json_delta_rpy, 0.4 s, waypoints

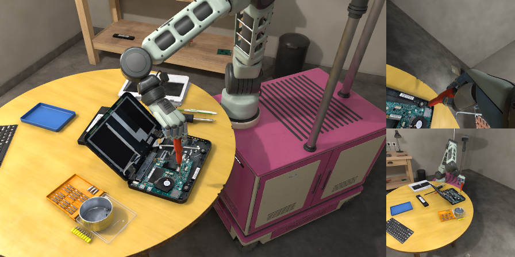R 696 280 945, 1 12 -99, -43 90 10, 3, tips 14 33 104, 16 62 108, 5 34 54, -8 32 49, -18 32 45. Camera 917 862 1523, -32 -68 -66, -91 42 0

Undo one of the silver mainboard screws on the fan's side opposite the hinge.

{"arm": {"position": {"x": 2.4, "y": 3.3, "z": -2.2}, "rotation": {"roll": 0.1, "pitch": 0.6, "yaw": 17.5}, "grip": 0.00, "thumb": {"thumb_x": 1.1, "thumb_y": 12.1, "thumb_z": -4.5}, "index": {"index_x": -0.5, "index_y": -13.4, "index_z": -2.7}, "ring": {"ring_x": -0.2, "ring_y": -0.1, "ring_z": 0.3}, "little": {"little_x": -0.3, "little_y": 0.0, "little_z": 0.9}}}
